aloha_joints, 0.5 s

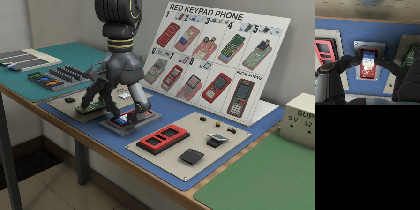R joints 25 45 10 111 -22 26 -69, 638 -203 25, -1 -4 -100, 33 94 -4, 32, tips 0 -29 158, 30 124 157, 0 27 160, -30 125 157. Torso joints 583. Camera -11 -569 398, 84 35 -41, 40 -92 3
[0.436, 0.777, 0.170, 1.946, -0.391, 0.453, -1.198, 0.21, 0.000, -0.029, 0.158, 0.030, 0.124, 0.157, 0.000, 0.027, 0.160, -0.030, 0.125, 0.157, 0.583]

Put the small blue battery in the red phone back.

[0.482, 0.749, 0.217, 1.952, -0.365, 0.475, -1.233, 0.21, 0.000, -0.028, 0.158, 0.030, 0.124, 0.157, 0.000, 0.027, 0.160, -0.030, 0.125, 0.157, 0.583]
